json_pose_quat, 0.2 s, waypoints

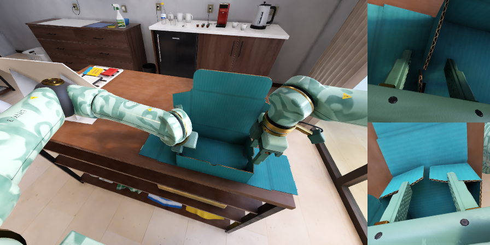R 481 -135 80, 1 1 -100, -100 -3 -1, 54. L 488 108 24, 42 0 -91, 1 -100 1, 50. Base. Head 16 46. Camera 195 23 455, 67 19 -72, 28 -96 0
{"right": {"position": [0.481, -0.135, 0.080], "rotation": [0.007, -0.717, 0.697, 0.000], "gripper": 0.054}, "left": {"position": [0.488, 0.108, 0.024], "rotation": [0.002, 0.976, 0.006, 0.217], "gripper": 0.050}, "base": [0.000, 0.000, 0.000], "head": [0.279, 0.800]}

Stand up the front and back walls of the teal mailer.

{"right": {"position": [0.482, -0.135, 0.071], "rotation": [0.004, -0.717, 0.697, 0.000], "gripper": 0.055}, "left": {"position": [0.489, 0.108, 0.023], "rotation": [0.002, 0.977, 0.005, 0.215]}}
